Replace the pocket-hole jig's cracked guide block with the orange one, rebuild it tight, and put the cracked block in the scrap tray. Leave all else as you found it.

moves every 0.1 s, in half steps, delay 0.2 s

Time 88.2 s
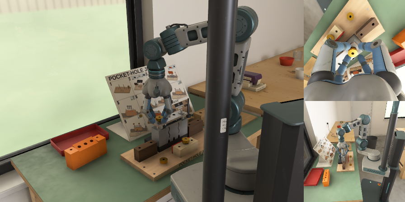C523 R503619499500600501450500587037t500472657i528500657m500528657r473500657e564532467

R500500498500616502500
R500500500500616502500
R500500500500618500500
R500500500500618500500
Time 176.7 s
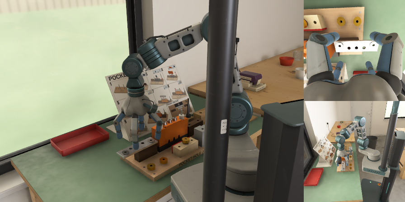C523 R483630482500600500400500510112t500436658i566500658m500567658r434500658e547534473

Rt500505500i490500500m500489500r511500500
Rt500505500i495500500m500495500r505500500
Ri497500500m500495500r505500500
Rt500504499i495500499m500496499r504500499
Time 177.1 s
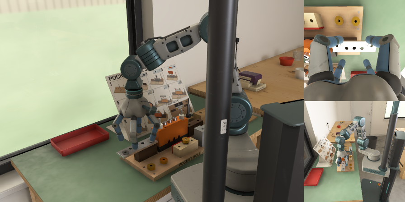C523 R483630482500600500400500509088t500447658i553500658m500554658r446500658e548534473

Rt500501500i499500500m500499500r501500500
Rm500499500r501500500
Ri501500500
R500504500
R500530500498498498500
R502552500
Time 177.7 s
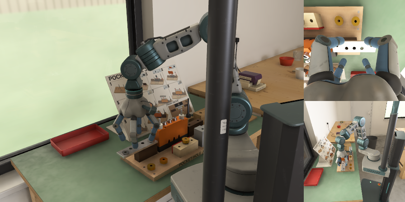C523 R483630482500600500400500509083t500449658i550500657m500551658r449500658e548534473

R502548500
R502528500
hold
R500502500
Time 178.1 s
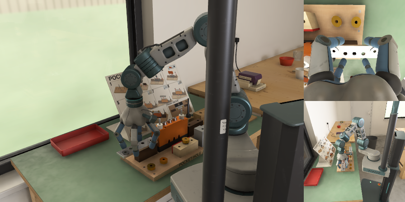C523 R483639482501600499400501508082t500449658i550500657m500551658r449500658e543536474

R500500500
hold
Rt500505500i495500500m500495500r505500500
hold
Rt500506500i495500500m500495500r506500500
Rt500506500i495500500m500494500r506500500
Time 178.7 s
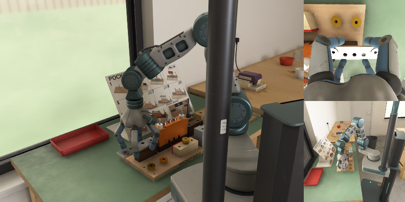C523 R483640482501600499400501508078t500452658i548500657m500549658r451500658e543536474

Rt500506500i495500500m500495500r506500500
Rt500506500i495500500m500494500r506500500
Rt500501500i495500500m500499500r501500500
Rt500504498i495500499m500494498r507500498
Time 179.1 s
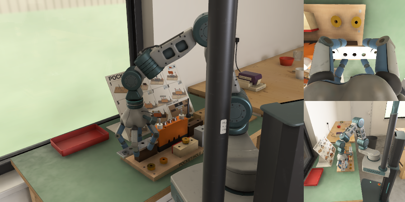C523 R483640482501600499400501508066t500458658i543500658m500543658r457500658e543536474

Rt500508497i489500497m500488496r513500496
Rt500512496i485500495m500482495r518500494
R500496500i485500495m500484495
R500478500m500485496
R500458500
R500442500
R502434502
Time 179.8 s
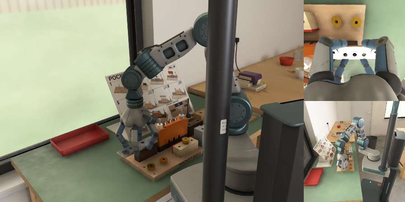C523 R483635482500600499400500508062t500460657i541500657m500541657r459500657e545535473

R512422510
R525414521
R543424538
R558446551
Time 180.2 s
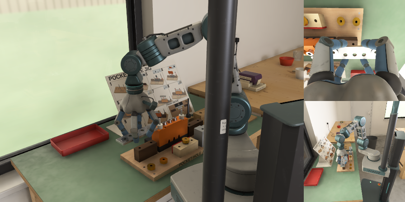C523 R485622484500600499400500508062t500460657i541500657m500541657r459500657e554533472

R573472565
R582492573
R585508574
R580518571
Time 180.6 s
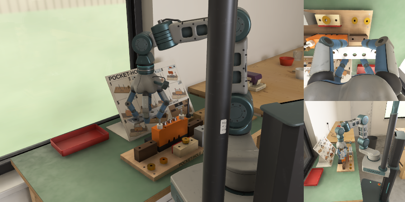C523 R498612495500600499400500508062t500460657i541500657m500541657r459500657e566532471

R565522556
R545520538
R521512520
hold
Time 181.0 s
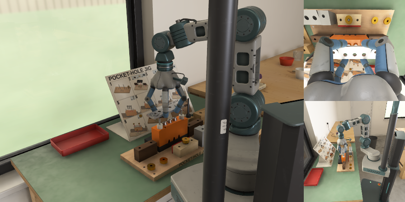C523 R514616509500600499400500508062t500460657i541500657m500541657r459500657e572532471

R500500500
hold
hold
hold
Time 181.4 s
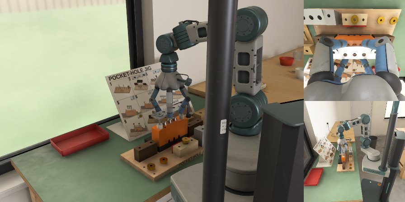C523 R515617510500600499400501508062t500460657i541500657m500541657r459500657e572532471

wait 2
R500502500500502500500
R500504502500504500500
R500506502
R500508500
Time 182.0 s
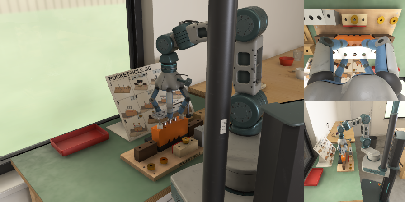C523 R515618510501600499400501509062t500460657i541500657m500541657r459500657e571532471

R500510500
R500508500
R500508500
R500508500
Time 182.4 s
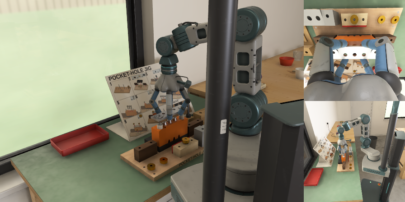C523 R515620510501600499400501510062t500460657i541500657m500541657r459500657e571532471

R500508500
R500510500
R500510500
R500508500
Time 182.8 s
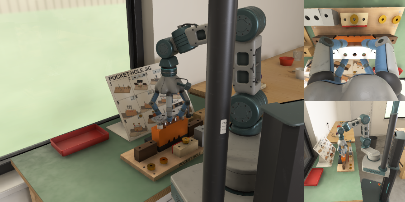C523 R515622511501600499400501510062t500460657i541500657m500541657r459500657e570532472

R500508500
R500508500t500510498i485499496m499485496
R500508500
R500506500i485499496m499485496
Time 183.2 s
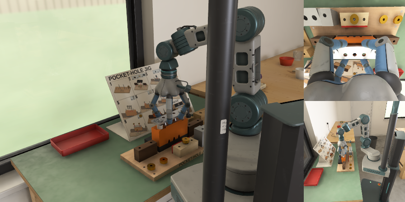C523 R515624511501600499400501510062t500460657i541500657m500541657r459500657e569533472

Ri485499496m499485496
Ri485499495m499485495r516499495
Ri485499495m499485495r516499495
Ri485499495m499485495r516499495
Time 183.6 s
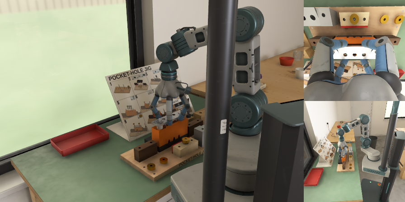C523 R515625511501600499400501510066t500458658i542500658m500543658r457500658e569533472

Rt500505499i493500498m499492498r508500498
Rt500499500i500500501m500500501r501500500
R500498500t500498500i502500500m500502500r498500500
Rt500496500i504500500m500504500r496500500
R500480500t500492500i507500500m500508500r493500500
R500450500t500492500i508500500m500508500r492500500
R502440498t500495500i505500500m500505500r496500500
R502458498t500499500i502500500m500501500
R500480500
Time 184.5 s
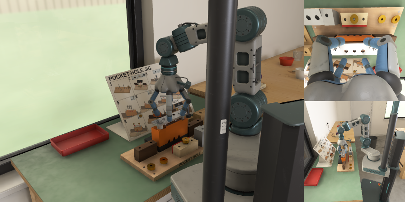C523 R515617510500600500400500510081t500450657i549500657m500550657r450500658e572532470

hold
hold
hold
R492498473t500512500i488500500m500488500r512500500
R484496442
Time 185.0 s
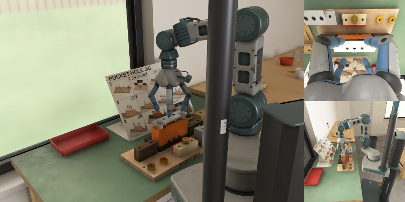C523 R515614510500600499401501510080t500450658i550500657m500550657r450500658e572532470

R476498415t500512500i488500500m500488500r512500500
R471506402500498500500t500507500i489500500m500489500r512500500
R467522399t500504499i495500499m500495499r505500499
R464538403t500504500i496500500m500496500r504500500
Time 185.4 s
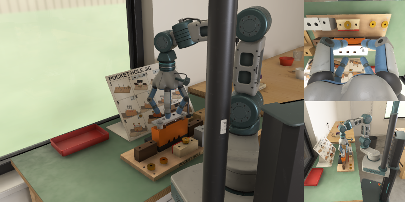C523 R511614497500600500400500510056t500463658i538500657m500538657r462500658e575532468

R460556414t500503499i496500499m500496499r504500499
R458570425498500502500t500506498i491500497m500491497r509500497
R458582437t500501500i499500500m500499500r502500500
R461586449t500504499i495500498m500495498r506500498
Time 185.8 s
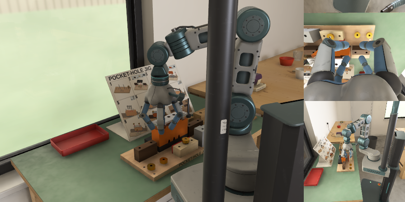C523 R503623478501600500400501509045t500468657i532500657m500532657r468500657e568532470

R470572461500498500500t500498501i501500501m500501501r499500501
R478550474t500503499i494500498m500494498r506500498
R489526486t500499501i501500501m500501501r499500501
R497510495498500502500t500504499i495500499m500495499r505500499
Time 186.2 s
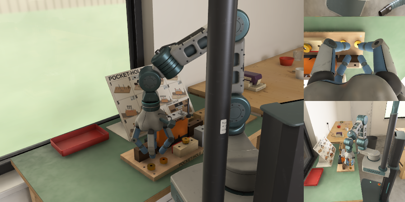C523 R496639468501600501400501509039t500470656i528500656m500528656r473500656e553533470

Rt500498501i505500502m500505502r495500502
hold
Ri505500502m500505502
hold
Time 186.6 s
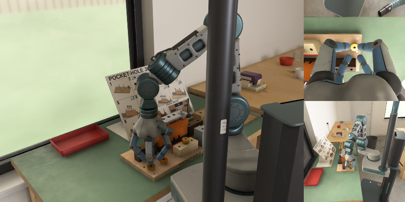C523 R495641466500600500400500509037t500471656i527500656m500527656r474500656e552533470

hold
R498526500
R498548500
R498544500e473514495
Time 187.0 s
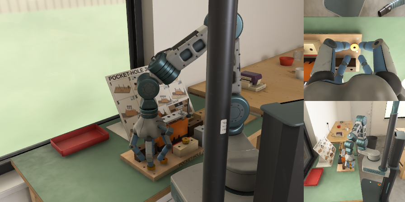C523 R495643466500600500400500509042t500469657i530500657m500530657r470500657e551533470

R500526500e487512497
Re496504499
hold
R498500500
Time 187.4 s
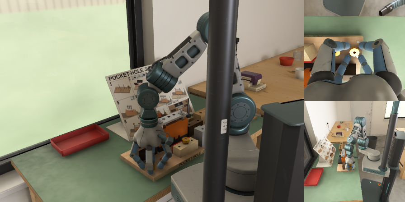C523 R495650466500600500400500509042t500469657i531500657m500530658r470500657e546535469

hold
hold
hold
Rt500504500i495500500m500495500r505500500
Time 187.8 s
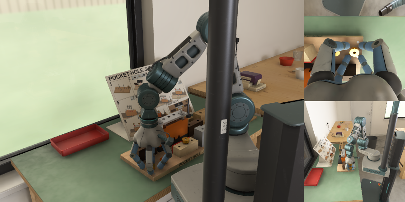C523 R495650466500600500400500509042t500469657i531500657m500531658r470500657e546535469

hold
Rt500504500i495500500m500495500
Rt500504500i495500500m500495500r505500500
Rt500504500i495500500m500495500r505500500
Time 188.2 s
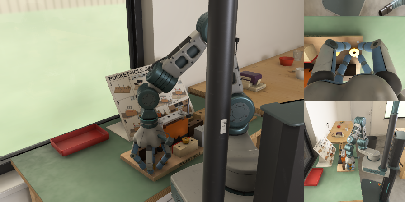C523 R495650466500600500400500509034t500473657i526500658m500526658r474500657e546535469

Rt500504500i495500500m500495500
Rt500504500i499500500m500498500r499500500
Rt500501499i496500498m500496498r504500498
Rt500505497i490500495m500490495r510500495
Rt500508496i484500493m500485493r516500493
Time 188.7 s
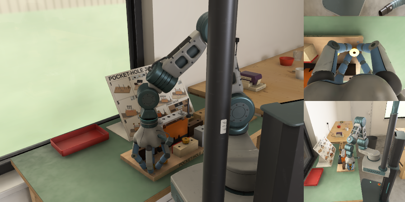C523 R495650466500600500400500509027t500477658i523500658m500523658r476500658e547535469

R500494500t500509496i484500493m500485493r516500493
R500480500
R500456502498480500500
R502430508498442500500
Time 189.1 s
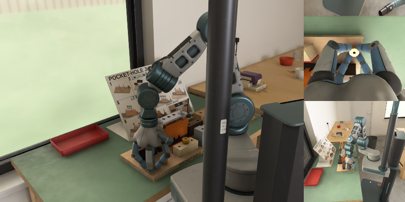C523 R495648466500600500400500509025t500478656i522500657m500521657r478500657e548534469

R503412514500412500500
R506406517500400500500
R507408523500396500500
R508414529502394500500
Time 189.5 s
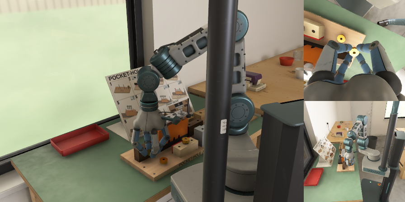C523 R495631469499600499411499455025t500478656i522500657m500521657r478500657e560532470

R510426537502394500500
R512442547502396500500
R517458560500396498500
R521476571500396498500
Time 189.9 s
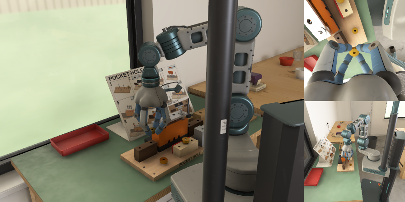C523 R498614478499600499477499403025t500478656i522500657m500521657r478500657e568532470

R523492581502396500500
R523506583502398502500
R521514571502414502500
R514518548502436500500
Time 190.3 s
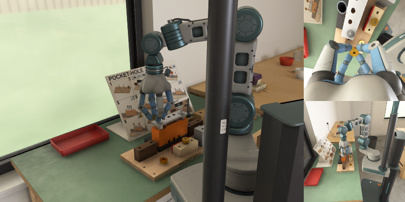C523 R502613493500600499542499409025t500478656i522500657m500521657r478500657e569532470

R507514525502460500500
R502506508500482502500
hold
R500500500502500500500
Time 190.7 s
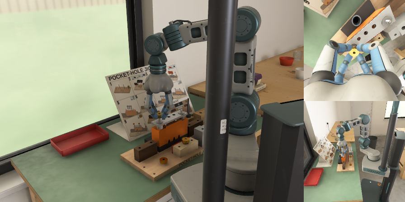C523 R504615500500600499569499428025t500478656i522500657m500521657r478500657e568532471

hold
hold
hold
hold
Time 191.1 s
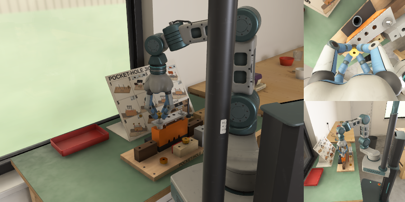C523 R504615500500600500570500428025t500478656i522500657m500521657r478500657e568532471

R500502498
R500506498
R500506500
R500508500
R500508500
R500508500
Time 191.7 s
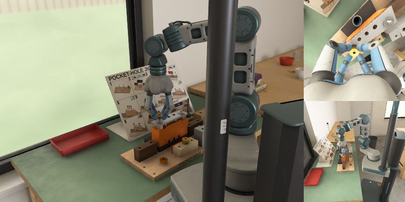C523 R504617500500600500570500428025t500478656i522500657m500521657r478500657e568532471

R500506500
R502504500
R500502500
R500500500
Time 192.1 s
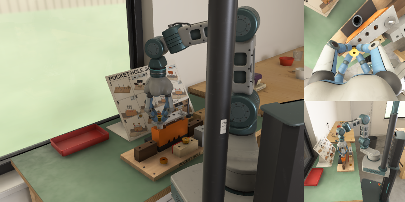C523 R504618500500600500569500428025t500478656i522500657m500521657r478500657e567532471

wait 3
R500500500500502500500
hold
R500500500500508500500
R500500500500532500500
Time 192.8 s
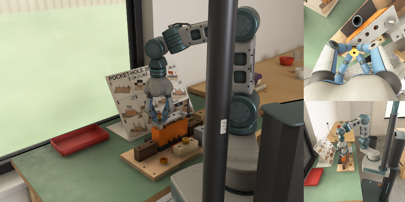C523 R504618500500600500569500428025t500478656i522500657m500521657r478500657e567532471

R500500500500562500500
R500500500500590500500
R500500500500610500500i485499492r514499493
R500500500500620500500
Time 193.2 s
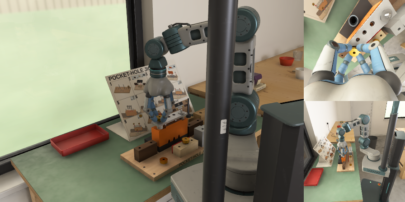C523 R504618500500600500543500410025t500478656i522500657m500521657r478500657e567532471

R500500500500620500500
R500500500500620500500
R500500500500620498500
R500500500498620498500
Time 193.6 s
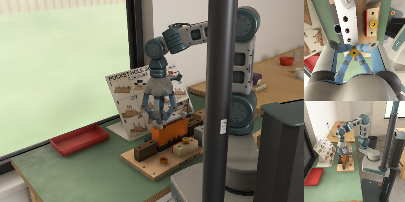C523 R504619500499600500459500409025t500478656i521500657m500521657r478500657e567532470

R502500500500620500500e501500504
R502500500500622500500
R502500500500622500500
R502500500498620498500
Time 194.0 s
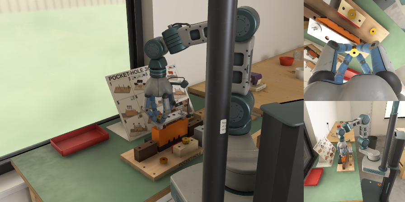C523 R504619500500600500403500475025t500478656i521500657m500521657r478500657e567532470

R502500500498620498500
R502500500500620500500
R502500500500620500500
R502500500500620500500
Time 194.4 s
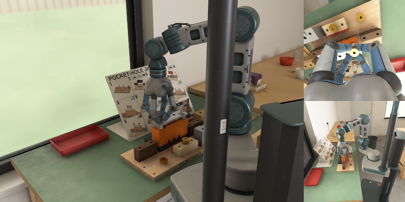C523 R504619500500600500420500559025t500478656i521500657m500521657r478500657e566532470

R502500500500622500500
R502500500500622500500i485499493m499486493r514499494
R502500500500620500500e500500500
R502500500500620500500
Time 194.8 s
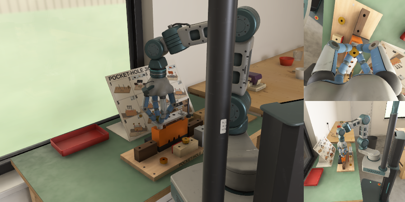C523 R504619500500600500496500600025t500478656i522500657m500521657r478500657e566532468

R502500500500620500500
R500500498498622500500
R500500498500620500500
R500500500500612500500
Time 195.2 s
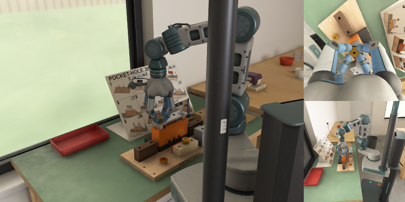C523 R504619500500600500575500566024t500478656i522500657m500521657r479500657e566532468

R500500500500598500500i485499493r514499494
R500500500500560500500i485499493m499486493r514499494
Ri485499493r514499494
Ri485499493r514499494
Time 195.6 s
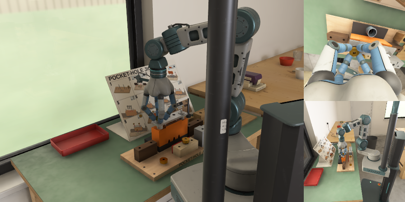C523 R504619500500600500600500496025t500478656i522500657m500521657r478500657e565533466

R500500500500500500500i485499493r514499494
Ri485499493r514499494
Ri485499493r514499494
Rt500506498i488499495m499489495r511499495
R500500500500498500500t500502499i496500498m500496498r504500498
R500500500500492500500t500499500i501500500m500501500r499500500
R500500500500466500500t500497500i503500500m500503500r497500500
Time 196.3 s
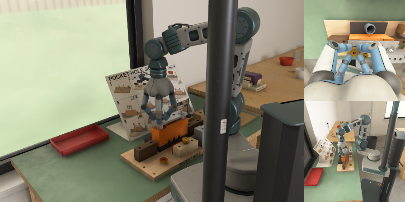C523 R504619500500600500600500492025t500478657i522500657m500521657r478500657e565533466

R500500500500438500500t500497500i503500500m500503500r497500500
R500500500500410500500
R500500500500390500500i503500500m500503500r497500500
R500500500500382500500t500499500m500503500
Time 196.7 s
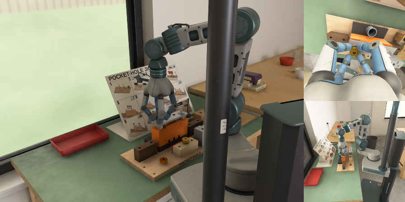C523 R504619500500600500597500525031t500475657i525500657m500524657r475500657e565532467

R500500500500380502500r498500500
R500500500500380502500
R500500500500380500500t500499500
R500500500500380500500t500499501
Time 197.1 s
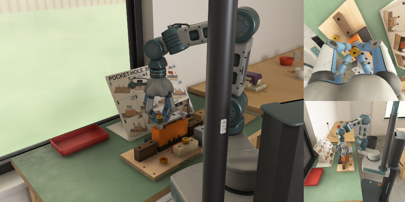C523 R504619500500600500544500590035t500473657i527500657m500527657r473500657e566532468

R500500500500380500500
R500500500500380500500
R500500500500380500500
R500500500500378500500
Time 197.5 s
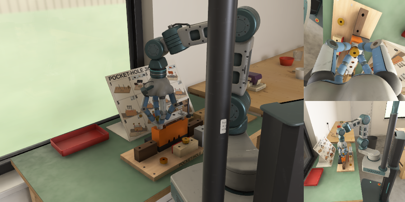C523 R504619500500600500458500591036t500472658i527500657m500527657r473500657e566532469

R500500500500380500500
R500500500500380500500
R500500500500380500500
R502500500500380500500
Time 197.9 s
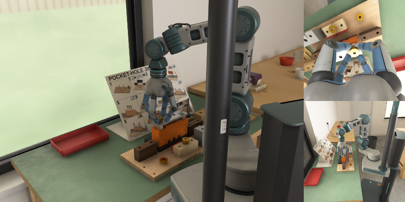C523 R504619500500600500401500513036t500472658i527500657m500527657r473500657e567532470

R500500500500380500500
R500500500500380500500
R500500500500380500500
R500500500500380502500
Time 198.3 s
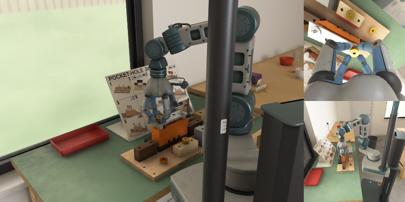C523 R504619500500600499420500440036t500472658i527500657m500527657r473500657e567532471

R500500500500378502500
R500500500500378500500
R500500500502382500500
R500500500500388502500
